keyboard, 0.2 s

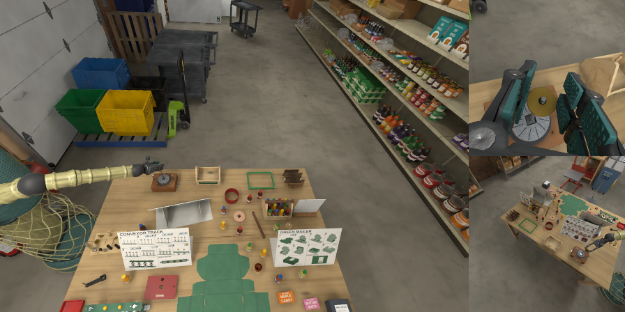R -507 1256 974, 36 63 69, 88 0 -47, 37. Base. Camera 1518, 4 75 66, 100 -6 0

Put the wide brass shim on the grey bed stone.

> f30 x12
